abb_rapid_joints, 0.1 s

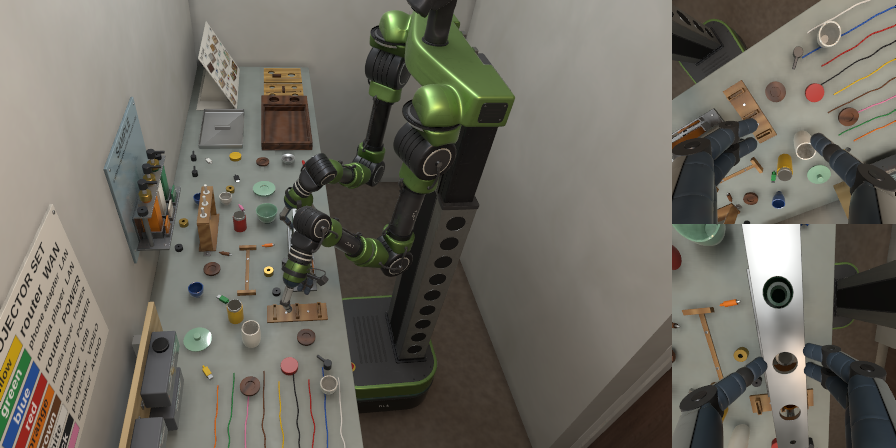R joints -49 2 125 -28 -99 -142, 372 40 172, -5 0 -100, -100 1 5, 37, tips 0 -26 144, 12 28 146, -12 28 146. L joints 18 -1 137 -23 -101 -155, 404 371 218, 0 0 -100, 58 82 0, 57, tips 0 38 146, 12 -37 146, -12 -37 146. Torso joints 705. Base. Camera 465 1187 1288, -13 -71 -69, -99 12 7
T_ROB_R: MoveAbsJ [-48.7,2.2,124.8,-27.8,-99.4,-142.2], vmax, fine, tool0;
T_ROB_R: g_MoveTo 37.4;
T_ROB_R: Set_thumb [0.0,-26.3,143.7];
T_ROB_R: Set_index [11.5,28.2,145.9];
T_ROB_R: Set_middle [-11.5,28.1,146.2];
T_ROB_L: MoveAbsJ [18.1,-0.9,137.3,-22.9,-101.5,-155.1], vmax, fine, tool0;
T_ROB_L: g_MoveTo 57.3;
T_ROB_L: Set_thumb [0.0,37.8,145.6];
T_ROB_L: Set_index [11.5,-36.5,146.4];
T_ROB_L: Set_middle [-11.5,-36.6,146.4];
Set_torso [704.6];
Set_base [0.0,0.0,0.0];

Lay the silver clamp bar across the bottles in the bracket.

T_ROB_R: MoveAbsJ [-48.7,1.5,124.0,-27.8,-98.1,-141.4], vmax, fine, tool0;
T_ROB_R: g_MoveTo 22.9;
T_ROB_R: Set_thumb [0.0,3.3,130.9];
T_ROB_R: Set_index [11.5,1.4,136.9];
T_ROB_R: Set_middle [-11.5,0.2,136.3];
T_ROB_L: g_MoveTo 57.1;
T_ROB_L: Set_index [11.5,-36.2,146.5];
T_ROB_L: Set_middle [-11.5,-36.2,146.5];
Set_base [-0.1,0.0,0.0];
